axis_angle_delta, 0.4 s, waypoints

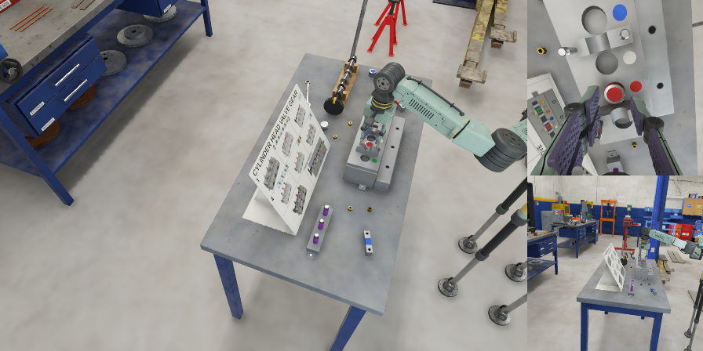R 662 342 156, 0 0 -100, -100 0 0, 37. Base. Camera 407 1252 1107, 38 -47 -80, -80 -60 -3

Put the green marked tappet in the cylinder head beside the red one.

position: 1.2 -3.5 5.4; rotation: -0.02 -0.07 1.00 2.6; gripper: 4.6
